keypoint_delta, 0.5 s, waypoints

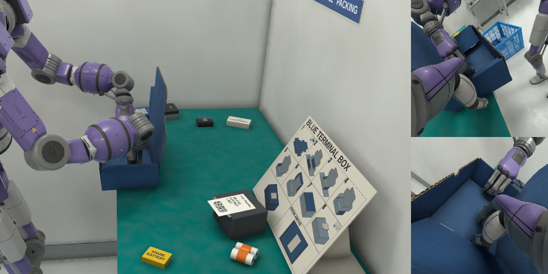R -192 808 1351, 1 100 -4, -23 4 97, 32, tips 15 23 124, 21 70 125, 4 71 125, -12 73 121. L -253 796 1510, 0 100 0, -22 0 98, 35, tips 15 -21 124, 21 -72 125, 3 -72 126, -13 -73 122. Base. Camera 1646, 3 45 89, 100 -6 0

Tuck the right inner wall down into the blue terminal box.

R500507499501498491499500500t500500500i500501500m500500500r500499500 L501463500501500496499500504t500499500i500500500m500500500r500500500 B500500500
